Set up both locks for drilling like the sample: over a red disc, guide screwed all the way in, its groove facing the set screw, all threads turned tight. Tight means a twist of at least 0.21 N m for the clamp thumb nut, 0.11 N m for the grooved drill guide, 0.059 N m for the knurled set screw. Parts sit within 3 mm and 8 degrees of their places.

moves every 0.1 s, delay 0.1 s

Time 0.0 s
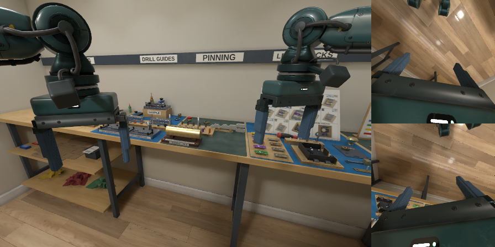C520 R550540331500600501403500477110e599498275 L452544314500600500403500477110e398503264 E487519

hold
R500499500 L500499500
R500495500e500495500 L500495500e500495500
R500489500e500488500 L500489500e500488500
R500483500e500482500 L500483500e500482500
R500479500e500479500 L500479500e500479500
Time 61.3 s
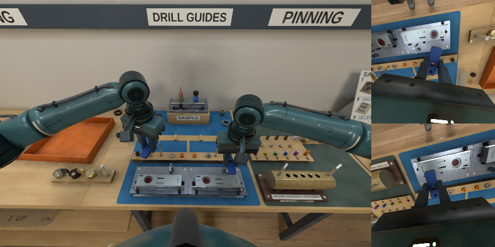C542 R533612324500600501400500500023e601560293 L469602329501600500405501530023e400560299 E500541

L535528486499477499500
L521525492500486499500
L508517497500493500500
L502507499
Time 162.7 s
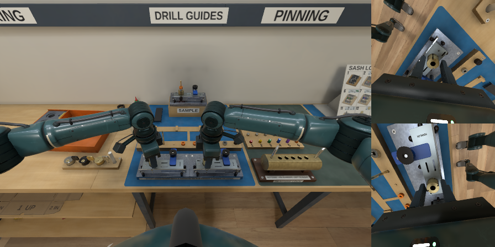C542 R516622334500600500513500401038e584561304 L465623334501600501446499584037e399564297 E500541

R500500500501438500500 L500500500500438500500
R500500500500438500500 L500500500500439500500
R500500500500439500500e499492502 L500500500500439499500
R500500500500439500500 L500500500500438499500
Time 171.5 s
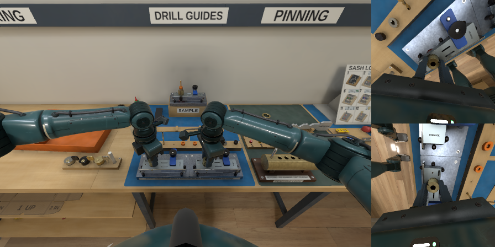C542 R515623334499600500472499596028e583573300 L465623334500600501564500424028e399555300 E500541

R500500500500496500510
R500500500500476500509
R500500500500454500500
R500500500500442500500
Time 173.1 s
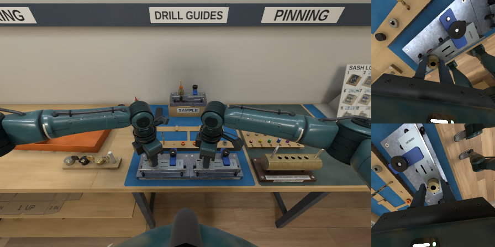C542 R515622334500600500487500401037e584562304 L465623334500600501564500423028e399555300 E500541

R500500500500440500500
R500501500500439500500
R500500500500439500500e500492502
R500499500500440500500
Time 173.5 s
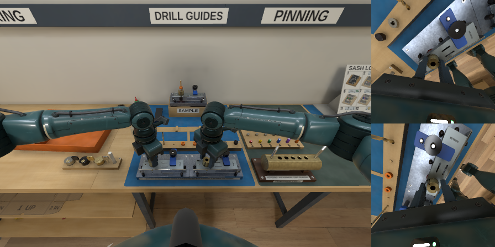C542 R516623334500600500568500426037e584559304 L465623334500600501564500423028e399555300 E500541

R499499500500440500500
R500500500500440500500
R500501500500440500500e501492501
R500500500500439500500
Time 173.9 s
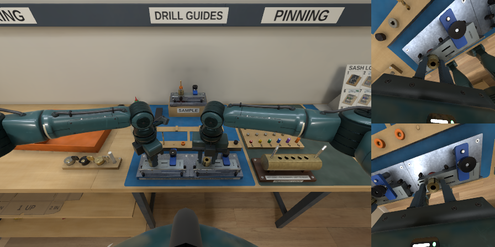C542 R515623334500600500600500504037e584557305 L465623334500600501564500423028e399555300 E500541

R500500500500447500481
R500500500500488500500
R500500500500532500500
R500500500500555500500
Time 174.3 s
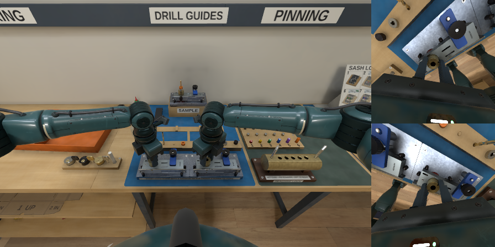C542 R515623334500600501580500560029e583555305 L465623334500600501564500423028e399555300 E500541

R500500500500560501500e501503499
R500500500500561500500
R500500500500561500500
R500500500500561500500
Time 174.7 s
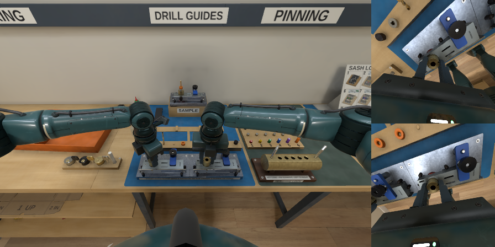C542 R515623334500600500598500482028e584557305 L465623334500600501564500423028e399555300 E500541

R500500500500561500500
R500500500500561500500e502505498
R500500500500561500500
R500500500500561500500
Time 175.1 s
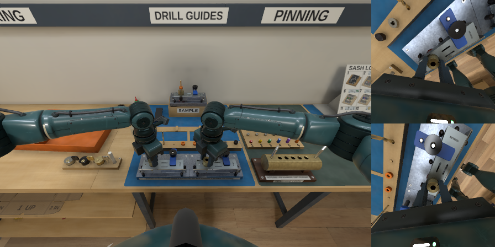C542 R515623334500600501549501413028e584560304 L465623334500600501564500423028e399555300 E500541

R500500500500560500500
R500500500500561500500e499505499
R500500500500561500500
R500500500500561500500
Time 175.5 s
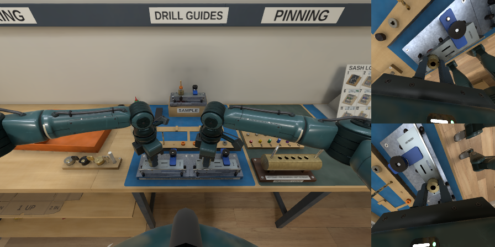C542 R515623334500600501465500406028e584562303 L465623334500600501564500423028e399555300 E500541

R500500500500561500500
R500500500500561500500e500507498
R500500500500561500500
R500500500500561500500
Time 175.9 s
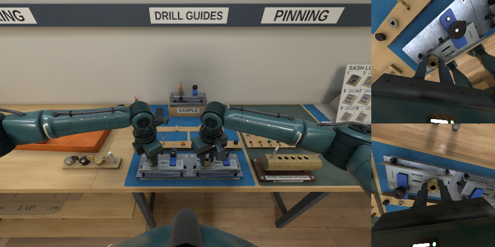C542 R515623334500600501406500467028e584566303 L465623334500600501564500423028e399555300 E500541

R500500500500561500500
R500500500500560500500e500507497
R500500500500561500500
R500500500500561500500
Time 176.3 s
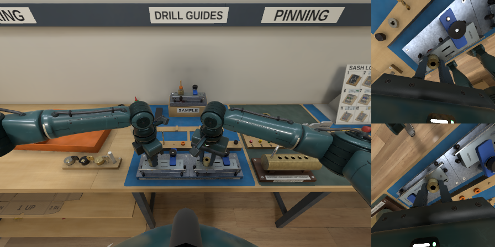C542 R515623334500600501414499551028e583569301 L465623334500600501564500423028e399555300 E500541

R500500500500557500500
R500500500500537500500
hold
R500500500500502500500
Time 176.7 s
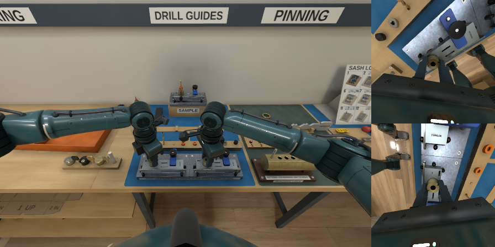C542 R515623334500600501471499596028e582574300 L465623334500600501564500423028e399555300 E500541

hold
R500500500500497500510 L500500500500496500510
R500500500500483500509e502493502 L500500500500476500509e500499500
R500500500500468500500 L500500500500454500500
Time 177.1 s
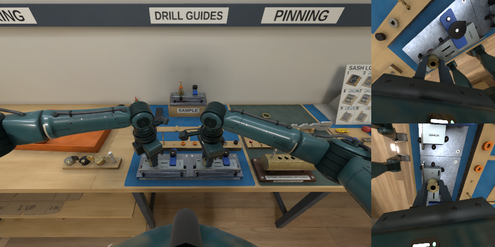C542 R515623334500600501472499596033e582574300 L465623334500600501566500425031e399555300 E500541

R501500500500461500500 L500500500500443500500
R500500500500459500500 L500501500500440500500
R500500500500458500500 L500500500500440500500e499503499
R500500500500461500500 L500500500500440500500
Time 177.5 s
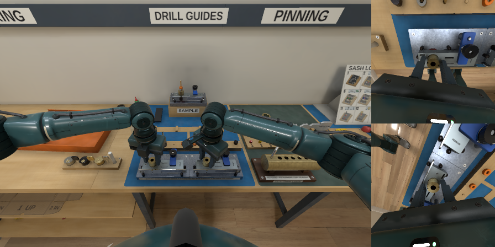C542 R515623334500600501428499570037e583571301 L465623334500600501599500488037e399557299 E500541

R501500500500475500500 L500500500500440500500
L500500500500440499500
R500500500 L500500500500440499500
L500500500500440500500e500504499
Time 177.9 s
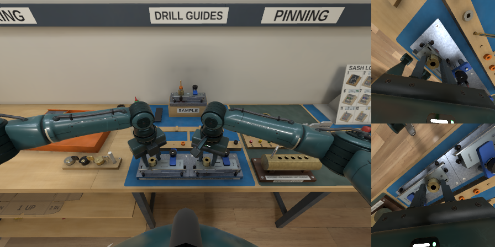C542 R516623334500600501408499539037e583569301 L465623334500600501574499568037e399559299 E500541

L500500500500441500500
L501500501500441500500
L500500500500440499500
L500500500500440499500e500506498
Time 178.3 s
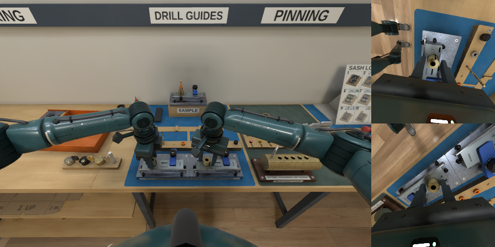C542 R516623334500600501408499539037e583569301 L465623334500600501496499600037e399561298 E500541

L500500500500440500500
L500500500499441500500
L500500500499440499500
L500500500500440499500e500506498
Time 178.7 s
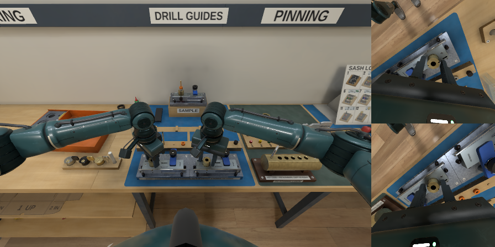C542 R516623334500600501408499539037e583569301 L465623334500600501422499562037e400564297 E500541

L500500500500440500500
L500500500500440500500
L500500500500440499500
L500500500500444499500e501507498
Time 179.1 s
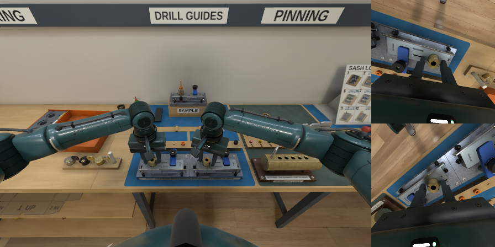C542 R516623334500600501408499539037e583569301 L465623334500600501402500482037e400568297 E500541

L500500499500464500500
L500500500500486500500
hold
hold
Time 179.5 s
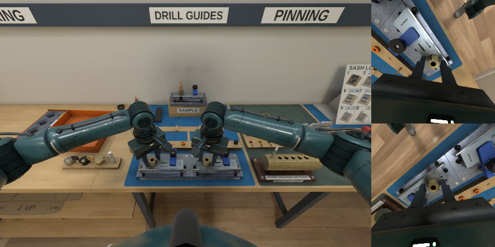C542 R516623334500600501408499539037e583569301 L465623334500600501425501434037e400569296 E500541

R500500500500500500481 L500500500500500500481
hold
hold
hold
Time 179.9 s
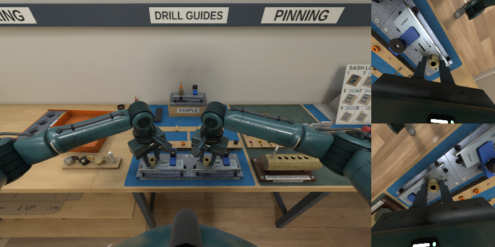C542 R515623334500600501408499539028e583569301 L465623334500600501425501433029e400569296 E500541

hold
hold
L501500500500513500500
L501500500500535500500
L501500500500552500500
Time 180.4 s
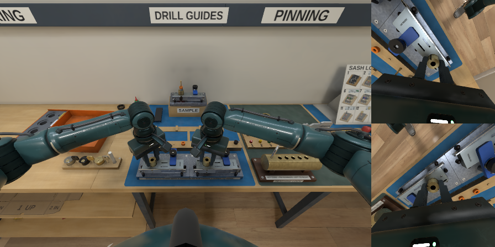C542 R516623334500600501408499539028e584569301 L465623334500600501421501438028e400569296 E500541

L501501500500557500500e499490503
L501501500501558501500
L501501500501559501500
L501501499500559501500
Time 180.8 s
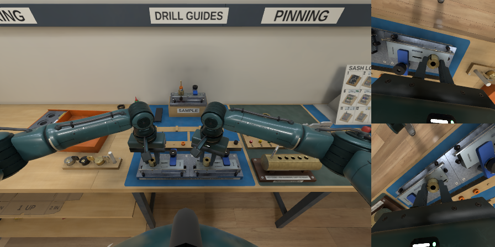C542 R516623334500600501408499539028e584569301 L465623334500600501401500511028e400566297 E500541

L501501499500558501500
L500501499500558501500
L500501499500559501500e500491503
L500501499500558501500
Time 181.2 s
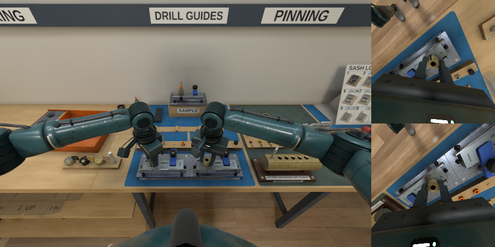C542 R516623334500600501408499539028e584569301 L465623334501600501441499581028e399564297 E500541

L500501499500558501500
L500501500500558501500
L500501500500559500500
L500501500501559500500e500492502
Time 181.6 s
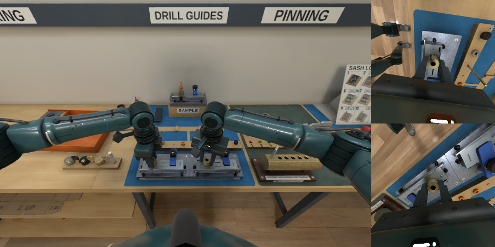C542 R515623334499600501408499539028e584569301 L465623334500600501520499598028e399561298 E500541

L500501500501558500500
L500501500501558501500
L500501500500558501500
R500500500500510500500 L500501500500558500500
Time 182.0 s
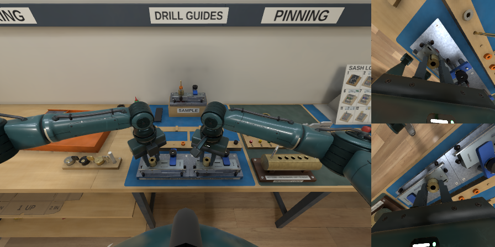C542 R515623334500600501408499539028e583569301 L465623334500600501587499550028e399558299 E500541

R500500500500527500500e500501500 L500501500500558500500e501493501
R500500500500537500500 L500501500500552500500
R500500500500536500500 L501501500500541500500
R500500500500529500500 L501501500500531500500
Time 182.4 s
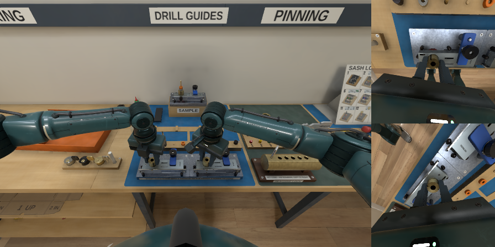C542 R515623334500600501425499566028e583570301 L465623334501600501596500472028e399555300 E500541

R500500500500522500500 L501501500500523500500
R500500500500515500500 L501501500501515500500
R500500500500508500500 L501501500501507500500
hold
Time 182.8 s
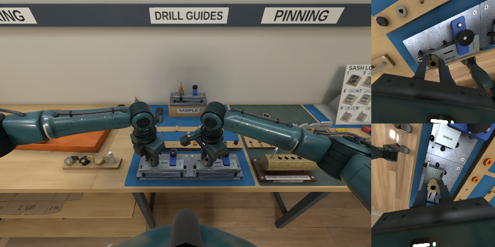C542 R515623334500600501450499587028e583572301 L465623334500600501581500441029e399555300 E500541

hold
L500501500500503500500
L500501500500506500500
L500500500500505500500
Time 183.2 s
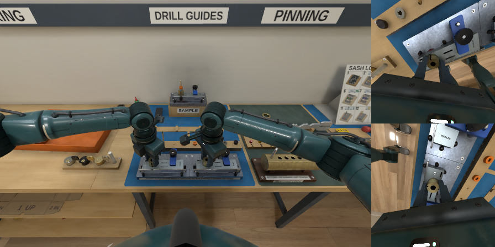C542 R515623334500600501452499588028e583572301 L465623334501600501579500439029e399555300 E500541

hold
hold
L500500500500505500500
L500500500500508500500
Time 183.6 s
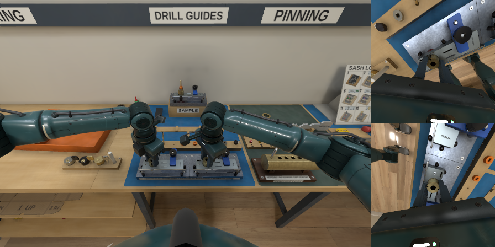C542 R515623334500600501452499588028e583572300 L465623334501600501576500435028e399555300 E500541

L500500500500507500500
hold
hold
L500500500500507500500
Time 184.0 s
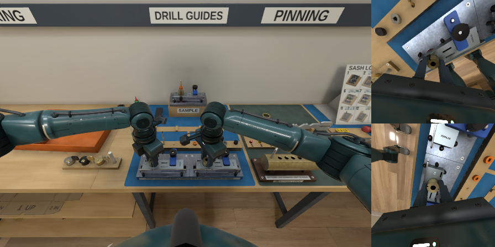C542 R515623334500600501452499588028e583572300 L465623334501600501571500430028e399555300 E500541

L500500500500512500500
L501500500500510500500
hold
hold
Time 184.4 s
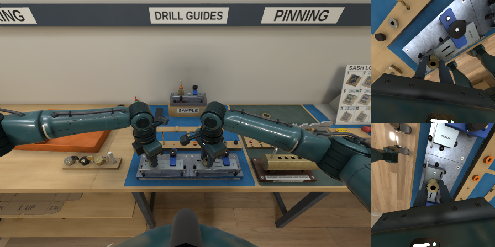C542 R515623334500600501452499588028e583572300 L465623334501600501563500423028e399555300 E500541

R500500500500500500513 L500500500500501500513
hold
hold
hold
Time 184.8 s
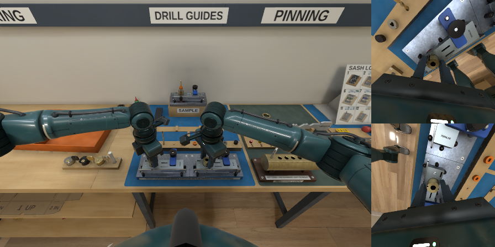C542 R515623334500600501452499588039e583572300 L465623334501600501562500422037e399555300 E500541

R500498500500499500500 L500498500500499500500
R501487500500494500500 L500488502500493500500
R503476503500487500489 L499478506500484500489e500487502
R508474510500473500500 L497481514500469500500
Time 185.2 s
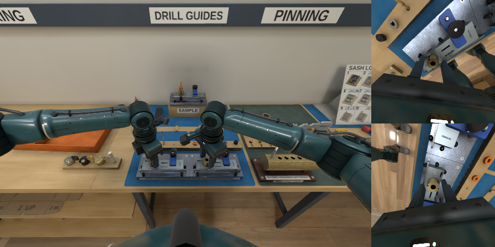C542 R516621334500600501449499586041e583571301 L465621334501600501565500424041e399554300 E500541

R514482517499460500500 L496492522499457500500
R517491522499453500500e506483503 L496499525499450500500
R517498523500452500500e505486502 L496500524500449500500
R517500521500452500500e505489501 L496500522500449500500
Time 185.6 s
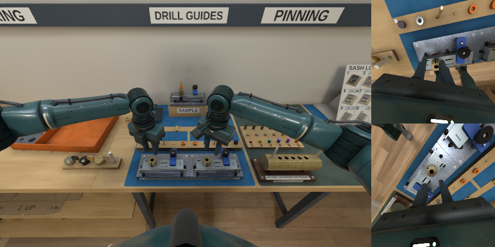C542 R520613340500600500414500551030e585564302 L464616342501600500595500470030e401552301 E500541

R517500520500452500500 L496500521500450500500
R516500520500452500500 L496500521500449500500
R516500520500451500500 L496500522500449501500e511501505
R515500519500451500500 L496501522500449501500e513500506
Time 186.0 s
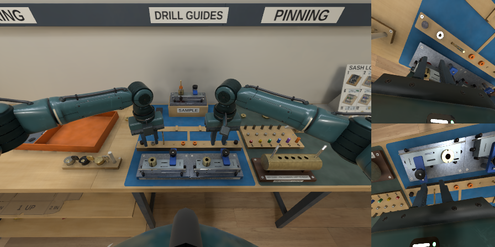C542 R527613349500600500401500485030e587560303 L462616351501600500591499542030e404553303 E500541

R516500520500451500500 L496502522500449500500e512501505
R516503520500452500500 L496507522500449500500e513503505
R516505521500452500500 L496512520500452500500
R515512519500452500500 L497517514500462500500
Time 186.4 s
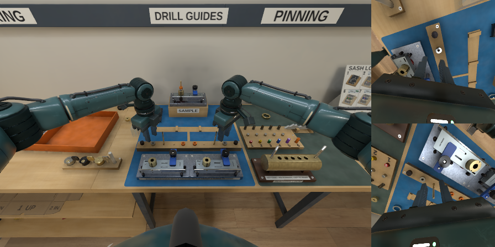C542 R534613357500600500434500425030e586558304 L460618360500600500539500592030e410554305 E500541

R513519516500454500500 L499518507500474500500
R508523510500464500500 L500512502500487500500
R504521505500476500500
R501513501501488500500 L500500500501499500500
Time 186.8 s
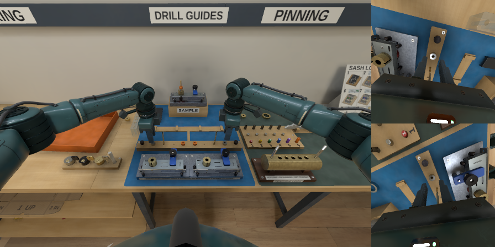C542 R539620364500600499490499400030e584560304 L460624364500600499499501600030e414557306 E500541

hold
hold
R500500500500500500500
hold
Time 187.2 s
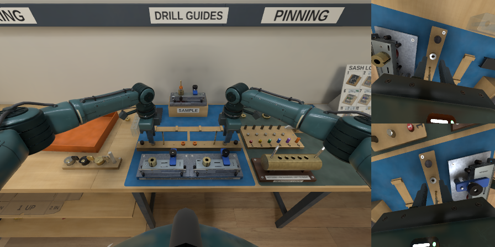C542 R539623364500600500501500400030e584561304 L460624364500600500498500600030e413557306 E500541

hold
R500509500 L499509500
R500519500 L499518500
R500523500 L500522500
R500519500e496506500 L500519500
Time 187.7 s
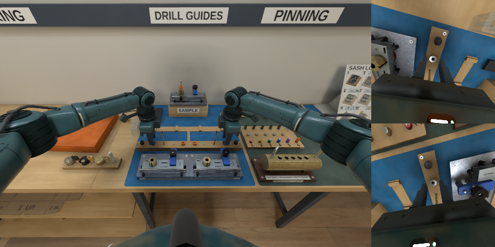C542 R539628364500600500501500400030e583563304 L459629364500600500499500600030e414559306 E500541

R500510500501500500500e499501500 L500511499
hold
hold
R500500500
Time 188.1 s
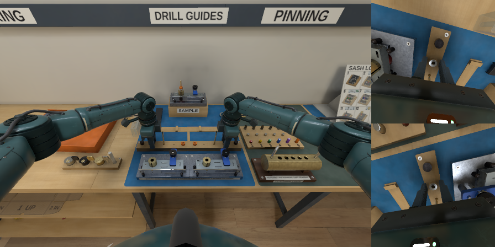C542 R539632365500600501501501400030e582564304 L459633364500600500499500600030e415562305 E500541

R500500500500500500479 L500500501500500500479
hold
hold
hold
hold
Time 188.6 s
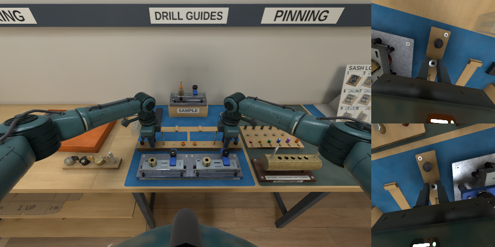C542 R539632365500600501501501400019e582564304 L459633364500600500499500600019e415562305 E500541

hold
R500497500 L500497500
R500483500 L500486500
R498466498 L500471499
R492452491 L501457493
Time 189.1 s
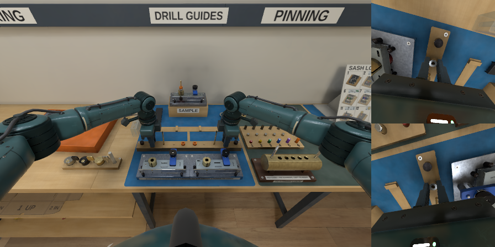C542 R539630364500600501501501400019e583563303 L459631364500600500499500600019e414561305 E500541

R484448481 L502450485e482473498
R473459467 L505456470e477477494
R466475457e505491499 L507469456500500500500e475486491
R461489451e500497500 L509485448e476496489
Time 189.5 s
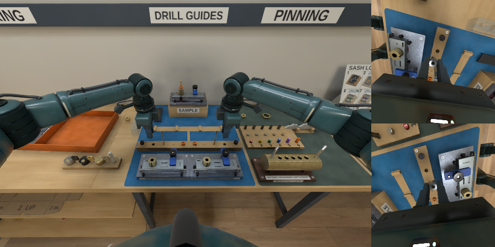C542 R533610357500600501501501400019e587556304 L460612358501600501499499600019e407552305 E500541

R462497451e495502502 L509496448e480499489
R469505460e493507502 L508505458
R478509473e493507502 L506509471
R489508487 L503509486
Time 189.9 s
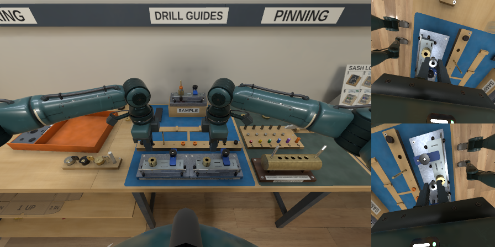C542 R518608338500600501501501400019e586556304 L464609338501600502499498600019e399551300 E500541

R496506495 L501506495
hold
hold
hold
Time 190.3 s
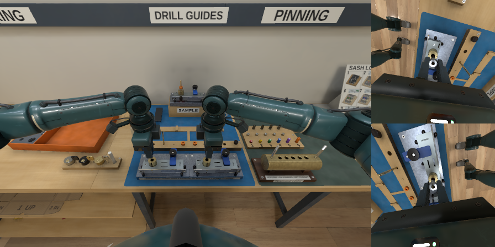C542 R516611334500600501501501400019e585558304 L465611334501600501499499600019e398552299 E500541

R500506501 L500506500500500499500
R500511500501500501500 L500512500
R500513500 L500513500501500499500
R500510500 L500510499
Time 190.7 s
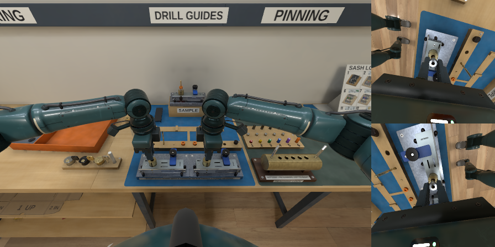C542 R516614334499600501501501400019e585559304 L465614334501600501499499600019e398553299 E500541

R500506500 L500506499
hold
hold
hold
R500506500 L500506500
